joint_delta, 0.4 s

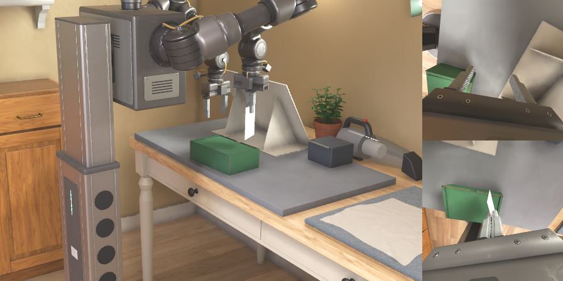R joints 111 13 -115 117 -63 10 -14, 444 -103 230, 0 0 -100, 43 -90 0, 0. L joints 102 19 -120 107 -62 3 93, 491 160 155, 0 0 -100, 99 14 0, 80. Torso joints 772. Base. Camera -856 -1643 733, 57 77 -29, 81 -59 1

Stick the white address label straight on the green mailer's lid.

R509416528596521469249499 L499500499500501498500500 T501 B500500500
